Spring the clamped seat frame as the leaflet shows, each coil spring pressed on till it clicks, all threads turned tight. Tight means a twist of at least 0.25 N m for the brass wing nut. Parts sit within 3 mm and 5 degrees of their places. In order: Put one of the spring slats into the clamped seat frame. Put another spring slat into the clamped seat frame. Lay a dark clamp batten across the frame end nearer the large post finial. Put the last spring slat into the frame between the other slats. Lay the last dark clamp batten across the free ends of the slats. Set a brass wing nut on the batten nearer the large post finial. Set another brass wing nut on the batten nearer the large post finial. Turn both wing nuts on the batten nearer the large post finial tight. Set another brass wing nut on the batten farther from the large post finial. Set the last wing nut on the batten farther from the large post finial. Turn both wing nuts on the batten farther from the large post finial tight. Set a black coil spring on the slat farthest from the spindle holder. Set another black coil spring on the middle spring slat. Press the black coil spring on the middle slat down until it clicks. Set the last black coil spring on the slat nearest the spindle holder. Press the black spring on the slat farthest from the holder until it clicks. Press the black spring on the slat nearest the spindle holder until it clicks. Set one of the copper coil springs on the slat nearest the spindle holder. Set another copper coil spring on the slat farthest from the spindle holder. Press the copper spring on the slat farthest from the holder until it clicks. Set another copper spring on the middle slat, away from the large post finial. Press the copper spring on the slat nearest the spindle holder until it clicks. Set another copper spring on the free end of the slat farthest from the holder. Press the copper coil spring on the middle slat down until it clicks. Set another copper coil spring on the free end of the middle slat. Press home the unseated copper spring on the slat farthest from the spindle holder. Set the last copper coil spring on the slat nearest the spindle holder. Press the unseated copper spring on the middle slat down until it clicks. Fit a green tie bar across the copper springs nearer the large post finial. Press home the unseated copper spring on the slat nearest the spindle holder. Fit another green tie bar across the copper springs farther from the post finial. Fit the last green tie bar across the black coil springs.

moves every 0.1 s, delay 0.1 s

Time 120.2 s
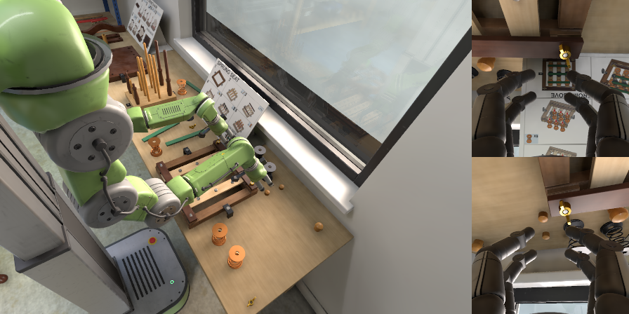C549 R545707400545587521458500591041t519471646i518529647m482529646r482471647e461647332 L507707458541587527445499584042t518530647i518472646m482471647r482529646e411649409

hold
L498500500
L499500500
hold
hold
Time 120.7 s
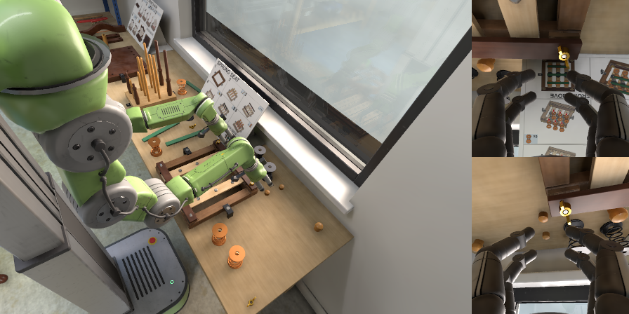C549 R545707400545587521458500591041t519471646i518529647m482529646r482471647e461647332 L507707458541587528445499584042t518530647i518472646m482471647r482529646e411649409

Li500507502r500493502
Li500514497r500487498
Li500515497r500486497
Li500515495r500485495
Li500512497r500488497
Li500511497r500489497
